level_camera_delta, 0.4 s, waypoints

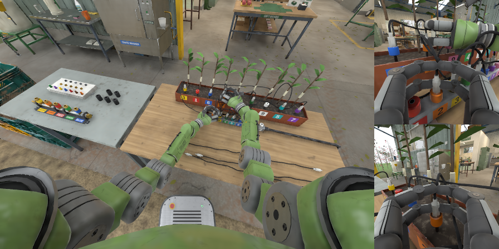R 257 564 678, -44 -4 90, 90 3 44, 0, tips 22 -6 130, 18 6 132, -18 9 130, -18 -13 130. L 192 631 563, 74 -1 67, 67 1 -74, 0, tips 19 7 131, 18 -6 131, -18 -11 129, -18 11 128. Base. Head 0 55. Camera 1520, 0 82 57, 100 0 0

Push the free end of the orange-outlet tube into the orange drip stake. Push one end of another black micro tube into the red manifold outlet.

R500497500501500501500t496526476i500461458m500464464r500539464 L500496502500500500500t500475477i500535462m500534468r500467471 B500500500
